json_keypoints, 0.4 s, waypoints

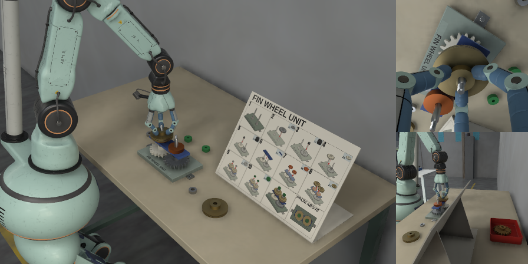R 295 -93 960, -1 0 -100, 100 1 -1, 29, tips 0 -23 146, 19 11 146, -19 10 146. Base. Camera -530 -1317 1883, 53 66 -54, 78 -62 1
{"arm": {"points": [295.9, -92.9, 1080.5, 270.9, -93.2, 960.6, 319.5, -92.6, 960.3], "thumb": [0.0, -23.4, 146.0], "index": [19.0, 11.1, 146.2], "middle": [-19.0, 10.3, 146.2]}, "base": [0.0, 0.0, 0.000]}

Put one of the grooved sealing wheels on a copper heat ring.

{"arm": {"points": [295.9, -92.9, 1097.9, 262.8, -93.0, 978.1, 327.6, -92.8, 977.7], "thumb": [0.0, -31.1, 146.3], "index": [26.4, 15.5, 146.6], "middle": [-26.9, 15.2, 146.6]}, "base": [0.0, 0.1, 0.000]}
